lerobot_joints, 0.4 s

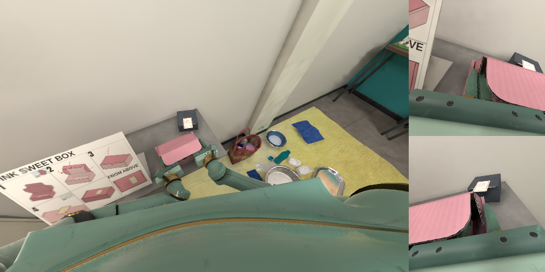R joints 7 16 -55 81 -71 -35 114, 430 -22 920, 91 33 -24, 33 -94 -2, 28. L joints 20 20 -87 86 -14 -115 -26, 368 153 919, 91 34 -25, 37 -93 6, 2. Torso joints 505. Base. Head -10 58. Camera 80 7 1531, 53 -10 -84, -17 -98 1
{"right_j1.pos": 6.7, "right_j2.pos": 15.6, "right_j3.pos": -54.8, "right_j4.pos": 81.1, "right_j5.pos": -71.3, "right_j6.pos": -34.8, "right_j7.pos": 113.8, "right_grip.pos": 26, "left_j1.pos": 20.1, "left_j2.pos": 20.0, "left_j3.pos": -87.2, "left_j4.pos": 86.4, "left_j5.pos": -13.6, "left_j6.pos": -115.2, "left_j7.pos": -26.1, "left_grip.pos": 2, "t1.pos": 505.4, "forward.pos": 0.0, "left.pos": 0.0, "turn_left.pos": 0.0, "pan.pos": -10.0, "tilt.pos": 57.9}

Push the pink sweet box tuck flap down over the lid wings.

{"right_j1.pos": 3.2, "right_j2.pos": 19.4, "right_j3.pos": -54.0, "right_j4.pos": 87.3, "right_j5.pos": -68.6, "right_j6.pos": -35.4, "right_j7.pos": 109.6, "right_grip.pos": 40, "left_j1.pos": 20.1, "left_j2.pos": 19.9, "left_j3.pos": -87.3, "left_j4.pos": 86.1, "left_j5.pos": -13.7, "left_j6.pos": -115.1, "left_j7.pos": -26.0, "left_grip.pos": 0, "t1.pos": 505.4, "forward.pos": 0.1, "left.pos": -0.2, "turn_left.pos": 0.0, "pan.pos": -9.9, "tilt.pos": 57.9}
